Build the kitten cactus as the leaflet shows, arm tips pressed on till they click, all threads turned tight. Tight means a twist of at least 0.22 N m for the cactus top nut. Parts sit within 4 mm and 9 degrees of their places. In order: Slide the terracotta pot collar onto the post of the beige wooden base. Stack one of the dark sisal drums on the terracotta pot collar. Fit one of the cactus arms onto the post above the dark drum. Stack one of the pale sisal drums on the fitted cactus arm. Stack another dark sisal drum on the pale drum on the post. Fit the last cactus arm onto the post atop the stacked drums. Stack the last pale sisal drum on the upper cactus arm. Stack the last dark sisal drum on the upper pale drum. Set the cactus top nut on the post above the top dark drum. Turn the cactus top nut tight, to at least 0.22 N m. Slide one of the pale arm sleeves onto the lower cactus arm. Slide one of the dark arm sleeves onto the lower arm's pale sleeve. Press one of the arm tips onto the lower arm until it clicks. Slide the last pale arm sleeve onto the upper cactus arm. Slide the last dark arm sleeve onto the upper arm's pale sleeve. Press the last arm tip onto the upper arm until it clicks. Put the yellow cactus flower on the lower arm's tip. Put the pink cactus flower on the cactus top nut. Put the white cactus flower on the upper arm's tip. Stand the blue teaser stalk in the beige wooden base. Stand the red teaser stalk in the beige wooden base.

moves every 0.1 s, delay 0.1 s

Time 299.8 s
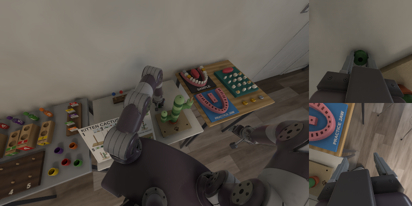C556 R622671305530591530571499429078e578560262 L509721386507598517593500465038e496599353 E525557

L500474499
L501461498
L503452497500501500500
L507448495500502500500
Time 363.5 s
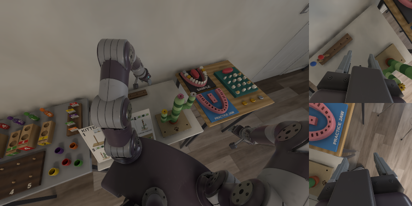C556 R622672305530591530571500429078e578561262 L482656396519593532586499450051e470554327 E525557

L449521507501495501500
L448521505500494500500
L447520504500495500500
L448520504501495501500
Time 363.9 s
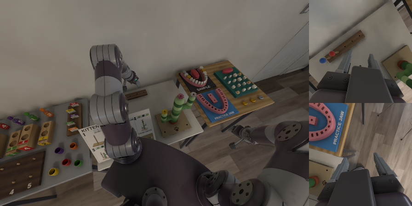C556 R622672305530591530571500429078e578561262 L461665399517593533590499456051e459561332 E525557

L448521503501495501500
L448521502500496501500
L448521502500496501500
L448522503
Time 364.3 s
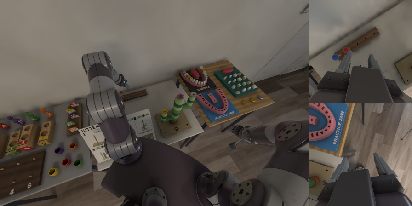C556 R622672305530591530571500429078e578561262 L439674401515593534592499462051e447570336 E525557

L451523503500498501500
L456524502500498501500
L464524501501498501500
L476521500
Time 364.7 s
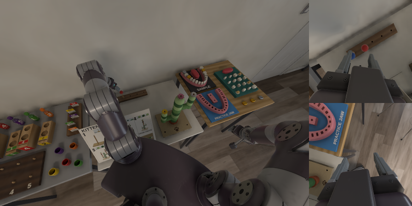C556 R622672305530591530571499429078e579561262 L419684403514593534594499465051e435582339 E525557

L487515500
L495507499
hold
hold
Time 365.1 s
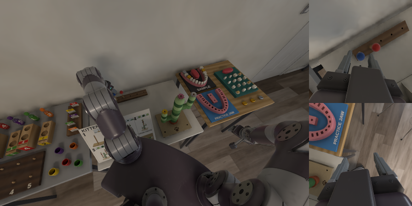C556 R622672305530591530571499429078e579561262 L412691403514593535594499465051e431590340 E525557

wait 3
L501499499
hold
hold
L501498498
hold
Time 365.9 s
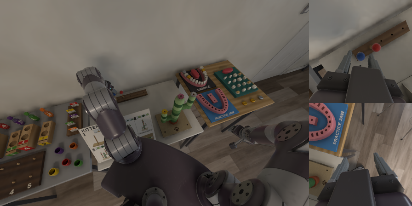C556 R622672305530591530571499429078e578561262 L412692403513593535594500466051e431590340 E525557

hold
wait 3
L501500499
L501502498
L502504497
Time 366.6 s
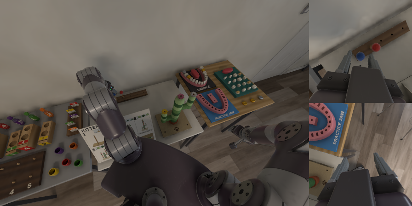C556 R622672305530591530571499429078e578561262 L412692403513593535594500466051e431590340 E525557

L502504497
L501504497
L501504497
L501504498
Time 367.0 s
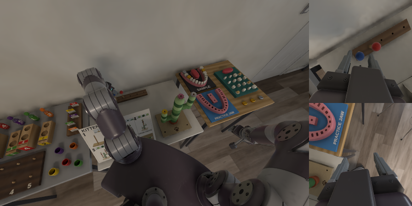C556 R622672305530591530571499429078e578561262 L413694402513593535594500466051e431591340 E525557

L501504499
L500504499
L500504499
L500504499
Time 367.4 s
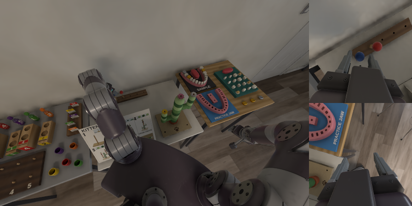C556 R622672305530591530571499429078e578561262 L413697402513593535594500466051e431593340 E525557

L501505499
L501504499
L500504499
L500504498
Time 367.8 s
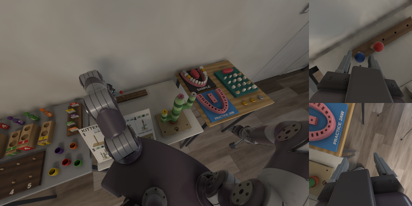C556 R622672305530591530571499429078e578561262 L413699402513593535594500466051e431595341 E525557

L500504498
L501503499
hold
hold
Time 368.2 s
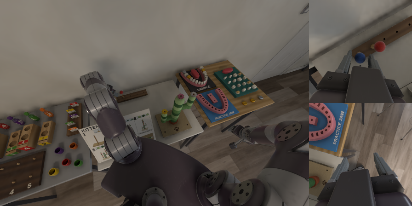C556 R622672305530591530571499429078e578561262 L413701402513593535594500466051e431597341 E525557

L500498499500500500496
hold
L500498498500500500496
hold
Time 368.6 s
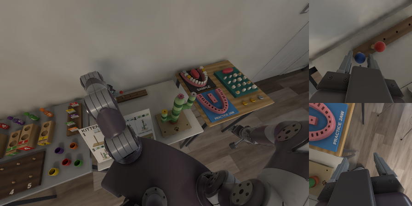C556 R622672305530591530571499429078e578561262 L413701402513593535594500466043e431597341 E525557

L500498499500500501496
hold
L501499499500500500496
hold
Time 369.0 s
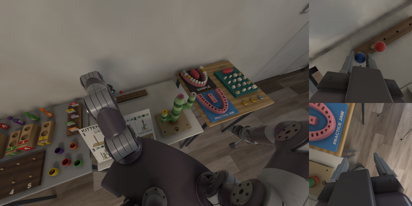C556 R622672305530591530571499429078e578561262 L413701402513593535594500466035e431597341 E525557

L500498499501500500496
L500498499
L500499499500500500496
L501499499
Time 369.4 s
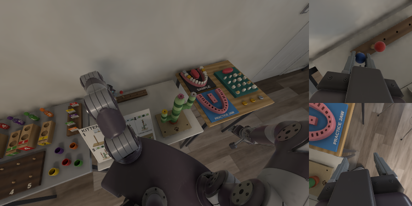C556 R622672305530591530571499429078e578561262 L413701402513593535594500466031e431597341 E525557

L501498499500500500496
hold
hold
L500486498
L501472498
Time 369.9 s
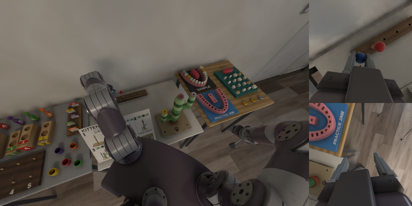C556 R622672305530591530571499429078e578561262 L413701402513593535594500466031e431597341 E525557

L506459495500497500500
L513452492500495500500
L523453487500495499500
L532460481499496499500
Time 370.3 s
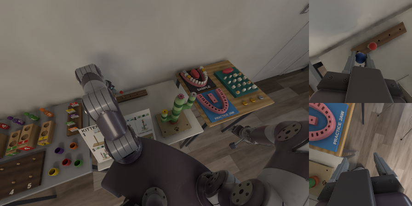C556 R622672305530591529571499429078e579561262 L415686401511593536595501470031e434582337 E525557

L540468477499496499500
L544475475
L545478475500499500500
L546479474500499500500
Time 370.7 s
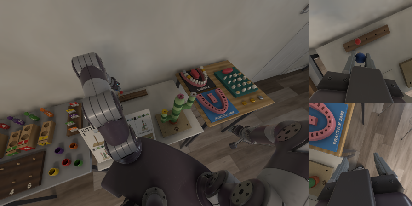C556 R622672305530591529571499429078e578561262 L431671392509593537597500475031e445566329 E525557

L546480474
L547479474499501499500
L546479474499502499500
L546479473499503499500
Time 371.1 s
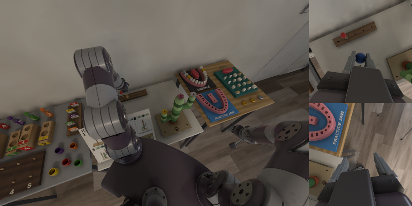C556 R622672305530591529571499429078e578561262 L450663382508593537597501476031e457554319 E525557

L546480474499504499500
L546480474500505499500
L546480474500506499500
L547479474499507499500
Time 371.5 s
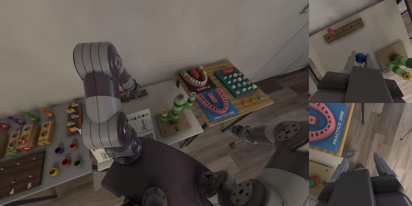C556 R622672305530591529571499429078e578561262 L470654371510593536596501471031e467545308 E525557

L547479474499508499500
L547479474499509499500
L547479474499510499500
L547479474499510499500
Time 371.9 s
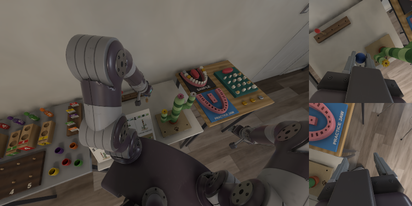C556 R622672306530591530571499429078e578561262 L489645360514593535592501461031e472536298 E525557

L547478473499511499500
L548478473499511499500
L548478473500511499500
L548479473500511499500
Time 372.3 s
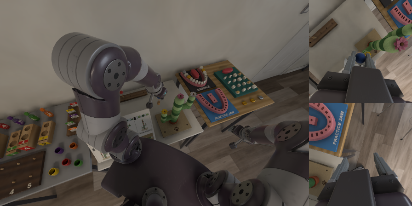C556 R622672306530591530571499429078e578561263 L509636349519593532585501447031e474532289 E525557

L548479472499511498500
L548479472499511499500
L547481473499510499500
L548485474499509499500
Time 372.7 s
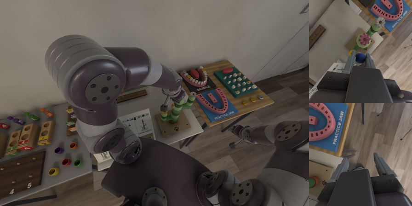C556 R622672306530591530571499429078e578561263 L529628338523593529576501435031e474532285 E525557

L550494476499507499500
L549506480499505499500
L543523487499502499500
L533538495500498499500
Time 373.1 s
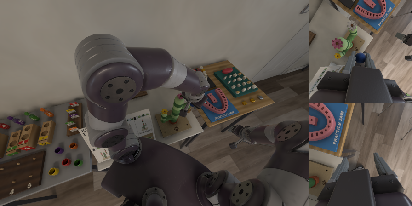C556 R622672306530591530571499429078e578561263 L550625328526593526569501428031e483533287 E525557

L522546502500494498500
L513551507500491498500
L507553510500489499500
L504553511500489499500
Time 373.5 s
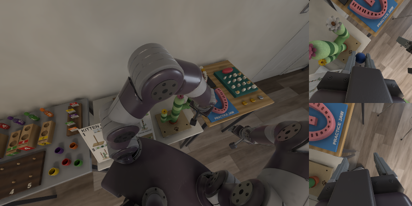C556 R622672306530591530571500429078e578561263 L560644329524593528575500434031e501541293 E525557

L503553512500489499500
L503552513501489499500e528540514
L503553513501488499500e528542514
L504551514500488499500
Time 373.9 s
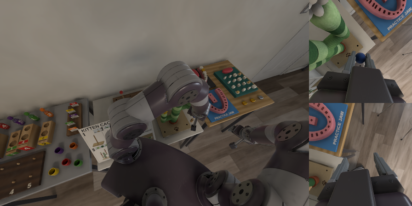C556 R622672306530591530571500429078e578560263 L562667334519593532585501447031e515556300 E525557

L504547514500489499500
L503541514500490499500
L503529511501494499500
L502518508
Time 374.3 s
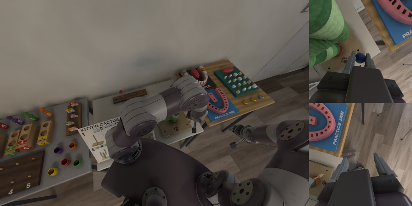C556 R622670306530591530571500429078e577559262 L564687340514593534593500462031e524572305 E525557

L501508504
hold
hold
hold
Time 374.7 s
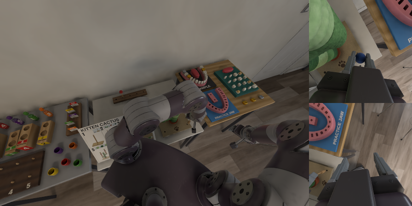C556 R622670305530591530571500429078e578559262 L565692342514593535593500464031e526578307 E525557

hold
L498499500
L497500501
hold
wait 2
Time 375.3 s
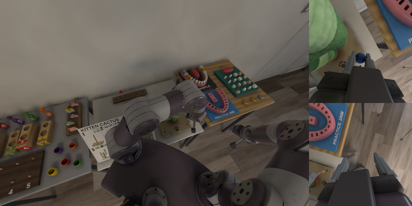C556 R622671305530591530571500429078e578559262 L564692342514593535593500464031e525578307 E525557

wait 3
L498500499
L497502498
L497503498
L498503498501500499500
L497504498
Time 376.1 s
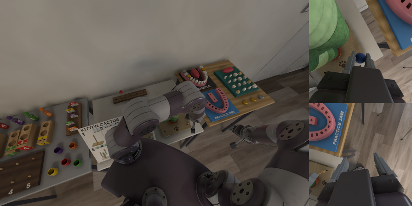C556 R622671305530591530571500429078e578559262 L564693342514593535593500464031e525578307 E525557

L497504498501500499500
L498504499
L499505500
L499505500
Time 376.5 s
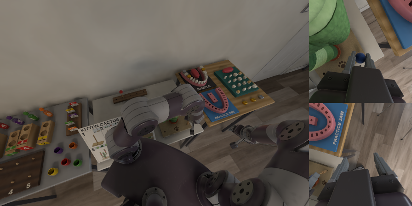C556 R622670306530591530571500429078e578559263 L563696341515592536593500464031e524581306 E525557

L499505499
L499504499
L499504500
L499505500
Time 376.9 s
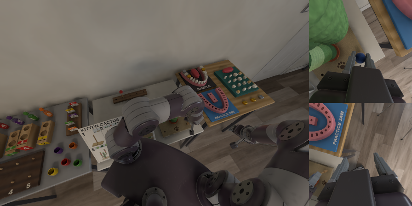C556 R622671305530591530571500429078e578559262 L563698341515592536593500464031e525583306 E525557

hold
L498501499
L498501499
hold
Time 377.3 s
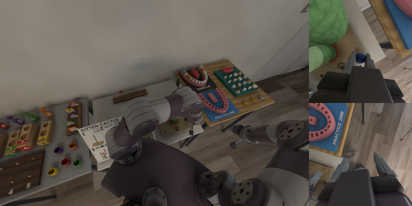C556 R622671306530591530571500429078e578559263 L563699342515592537593499464031e525584306 E525557

L499499500500500500500
hold
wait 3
L499499499500500500521
hold
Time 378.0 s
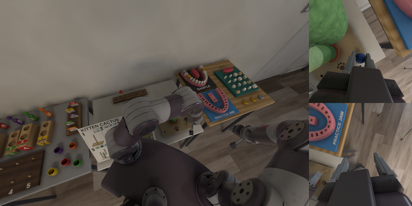C556 R622670305530591530571500429078e578559262 L563699342515592537593500464033e525584306 E525557

hold
hold
hold
hold
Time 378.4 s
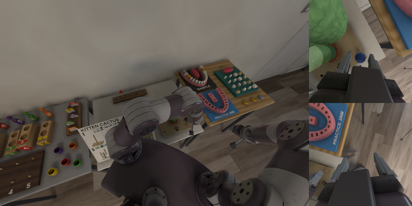C556 R622671305530591530571500429078e578559262 L563699341515592536593500464052e525584306 E525557

hold
hold
hold
hold
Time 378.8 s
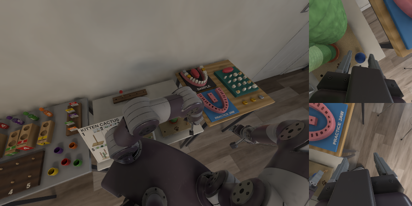C556 R622671305530591530571500429078e578559262 L563699341515592536593500464052e525584306 E525557

hold
hold
L497489495
L494476489
L492463481500502500500
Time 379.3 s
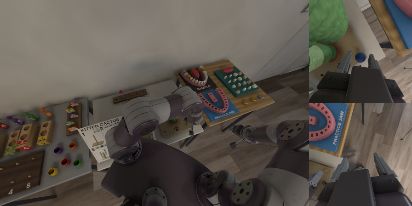C556 R622671305530591530571500429078e577559262 L563697341515592536593500464052e524583305 E525557

L490456476500505500500
L488453473499506501500
L486454472499506501500
L481455475499506501500
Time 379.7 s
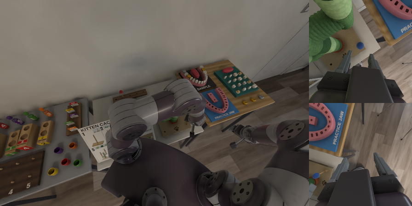C556 R622670306530591530571500429078e578559263 L559679332517592536591499458052e517566298 E525557

L475455480500504501500
L466460490
L458465499499497500500
L453475511499491501500e466476498
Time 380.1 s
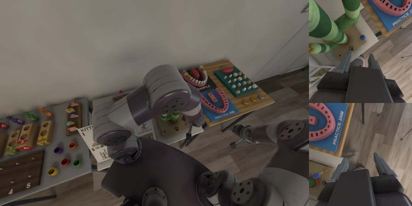C556 R622671306530591530571500429078e578559263 L549660324519592535588500453052e502549291 E525557

L450484521500487501500e471483502
L450493528500484501500e477491506
L451499531500482501500e481497508
L452501532500481501500e485500510
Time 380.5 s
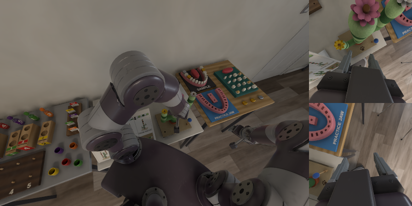C556 R622671306530591530571500429078e578560263 L530654332513592536595499468052e489542292 E525557

L453501532500481501500e488501511
L453501532500480501500e490501511
L453501532501480501500e491502513
L453500532501480501500e492502515
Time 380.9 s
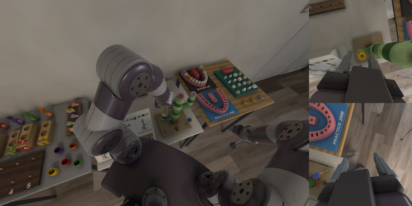C556 R622671306530591530571500429078e578559263 L510654345503593537600499496052e483542296 E525557

L453500532500480501500e492503518
L453501532500480501500e492504520
L452501532501481501500
L452500532501482501500
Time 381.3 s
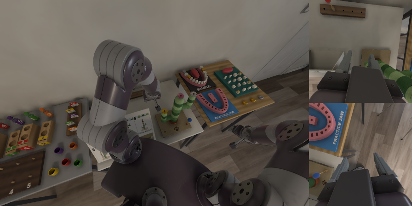C556 R622671306530591530571500429078e578560263 L490655359491593536597500525052e480543304 E525557

L452501532501483501500
L453503532501484501500
L453504532500485501500
L453506532500487501500
